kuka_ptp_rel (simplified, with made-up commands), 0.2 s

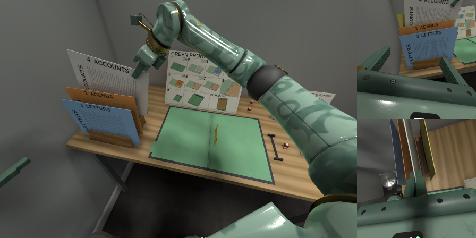R joints 87 27 -58 83 -125 89 -31, 614 -60 310, 34 56 -76, 83 -56 -4, 1. L joints -6 51 15 116 -75 40 -89, 487 320 233, 75 -65 -7, -63 -69 -35, 110. Torso joints 332. Base. Head -22 46. Camera 144 -30 547, 65 -26 -72, -37 -93 0

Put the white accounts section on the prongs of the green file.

R: PTP_REL {A1 -9.43, A2 8.18, A3 8.06, A4 11.88, A5 1.43, A6 -6.09, A7 2.61}
R: GRIP(0.1)
L: PTP_REL {A1 0.04, A2 0.03, A3 -0.08, A4 0.03, A5 -0.05, A6 -0.07, A7 0.08}
